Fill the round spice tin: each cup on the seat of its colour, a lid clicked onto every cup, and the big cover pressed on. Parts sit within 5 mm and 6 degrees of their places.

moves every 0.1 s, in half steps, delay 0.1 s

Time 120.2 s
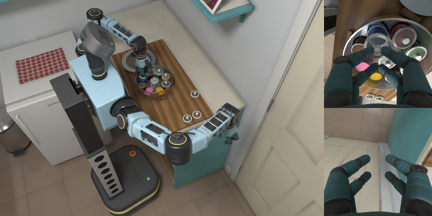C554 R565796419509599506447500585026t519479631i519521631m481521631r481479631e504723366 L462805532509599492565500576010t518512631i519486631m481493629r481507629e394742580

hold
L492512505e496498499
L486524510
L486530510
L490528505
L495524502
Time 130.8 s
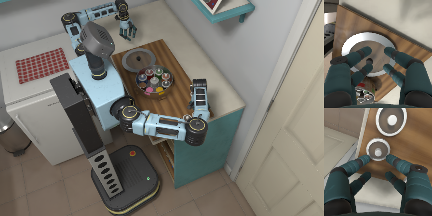C554 R538818476508599508429500570026t519479631i519521631m481521631r481479631e523747397 L434796605509599493565500576021t518518631i519481631m481482631r481518631e362743572

R499524497
R499512497
R499504497
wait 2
Rt500504500i500495500m500495500r500505500
hold
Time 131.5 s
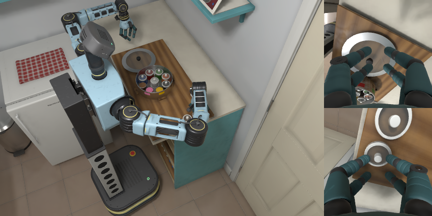C554 R538822476508599508429500570026t519479631i519521631m481521631r481479631e523749397 L434796605509599493565500576021t518518631i519481631m481482631r481518631e362743572

Rt500505500i500495500m500495500r500505500
Rt500505500i500495500m500495500r500505500
Rt500504500i500495500m500495500r500505500
Rt500501499i500497499m500498499r500503499
Rt500504499i500493498m500493498r500507498
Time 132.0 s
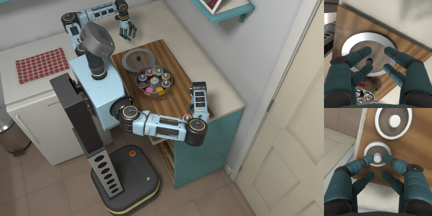C554 R538822476508599508429500570013t519485631i519515631m481514631r481486631e523749397 L434796605509599493565500576021t518518631i519481631m481482631r481518631e362743572

hold
R498482499t500504499
R496454501t500504499m500497499r500503499
R480422510500498500500i500494498
R455400524500494500500t500504499
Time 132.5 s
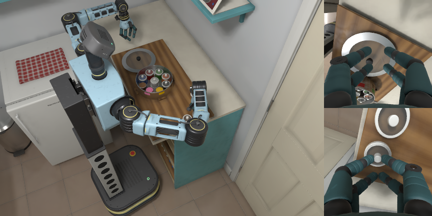C554 R538817476508599508429500570010t519487631i519513631m481508629r481492629e523747397 L434796605509599493565500576021t518518631i519481631m481482631r481518631e362743572

R425402543500488500500
R399424562498484499500e509468558
R381454572497480501500e509478582
R372476577499476502500e504484595
R370492577499474502500
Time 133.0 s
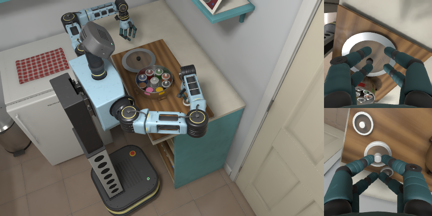C554 R522801486508599508423501563010t519487631i519513631m481508629r481492629e524741406 L434795605509599493565500576021t518518631i519481631m481482631r481518631e362742572

R370498577502472501500
R370498577502472501500
R369500576502472501500
R370504577501476503500
R373510575501478503500
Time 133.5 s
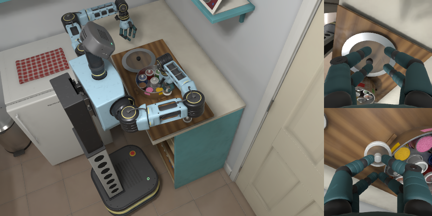C554 R493800504506599509411501546010t519487631i519513631m481508629r481493629e522741430 L434796605509599493565500576021t518518631i519481631m481482631r481518631e362743572

R390518564501482503500
R415526548502488501500
R447526528502494501500
R474516512
hold
